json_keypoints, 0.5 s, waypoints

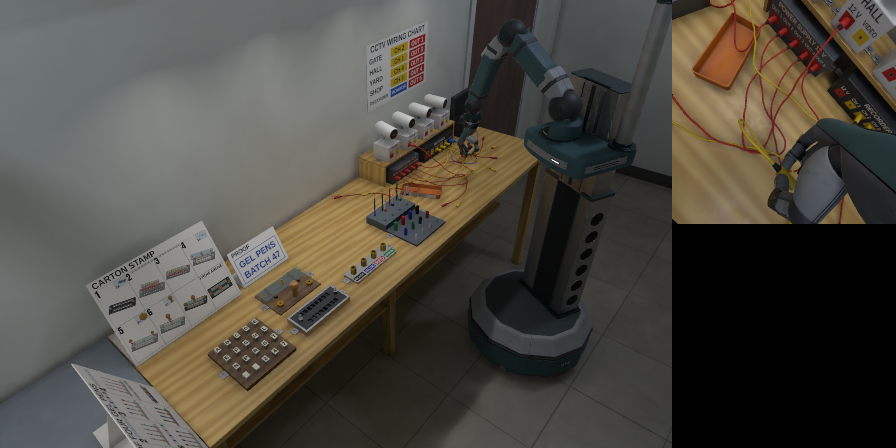R 159 -373 126, -30 50 -81, 41 -70 -58, 0, tips 17 35 106, 19 56 108, 7 45 63. Base. Camera 1374 1298 1243, -25 -77 -59, -93 35 -6
{"arm": {"points": [194.7, -433.2, 223.2, 154.7, -366.2, 131.5, 162.9, -380.4, 119.7], "thumb": [16.8, 35.2, 106.0], "index": [18.6, 55.9, 107.9], "middle": [6.6, 45.0, 62.9]}, "base": [0.0, 0.0, 0.000]}

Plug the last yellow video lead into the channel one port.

{"arm": {"points": [211.8, -448.5, 234.5, 140.0, -437.2, 138.5, 155.4, -444.6, 128.2], "thumb": [19.5, 50.6, 97.7], "index": [21.7, 41.8, 99.1], "middle": [6.6, 45.1, 62.9]}}
